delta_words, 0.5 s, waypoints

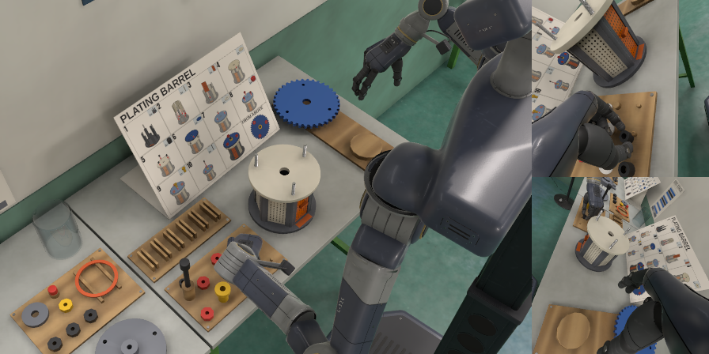R 301 1101 1155, -1 100 0, -91 -1 -41, 92, tips 15 -6 125, 24 100 125, 6 100 125, -10 40 66, -22 39 60. L -6 1312 764, 0 100 0, -14 0 -99, 8, tips 15 -31 124, 16 -64 125, 6 -43 74, -10 -41 66, -21 -39 60. Base. Camera 1331, 2 78 62, 100 -2 0

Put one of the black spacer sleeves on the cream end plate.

R right 1 close 1t500500500m500500500r500500500l501500500 L down 1 tipaway 0 close 8t500494498i500507498m500500500r500500498l500500499 B500500500
